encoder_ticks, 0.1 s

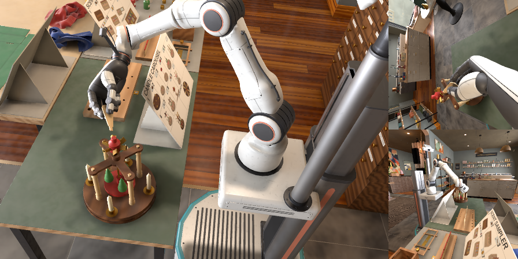R joints 27 33 96 23 105 -42, 575 14 267, -39 92 -8, 70 24 -67, 0, tips 23 58 176, 31 81 177, 5 76 175, -14 57 94, -30 56 85. Torso joints 522. Base. Camera 286 770 1059, 1 -68 -74, -99 -10 9
2357,2420,3136,2311,3247,1566,0,23,58,176,31,81,177,5,76,175,-14,57,94,-30,56,85,522,0,0,2048

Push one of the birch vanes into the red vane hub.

2357,2410,3158,2322,3242,1564,0,23,63,175,30,78,177,5,73,174,-14,57,94,-30,56,84,522,0,0,2048
